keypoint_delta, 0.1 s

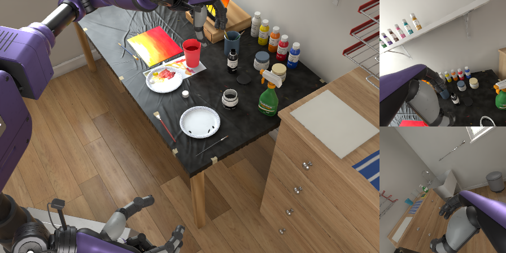R -119 985 430, 62 35 70, 67 22 -71, 91, tips 26 18 218, 41 135 220, 11 135 219, -17 70 116, -37 68 104. L 51 1024 1266, 25 97 -3, -55 11 -83, 90, tips 27 -18 218, 41 -132 220, 11 -135 219, -17 -70 115, -37 -68 105. Camera 1339, -4 80 61, 100 5 0

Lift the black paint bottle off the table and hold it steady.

R500500500508503491492497509t500511500i500497500m500497500r500500499l500500500 L524520521506500520483505487t500489500i500512500m500512500l500500500
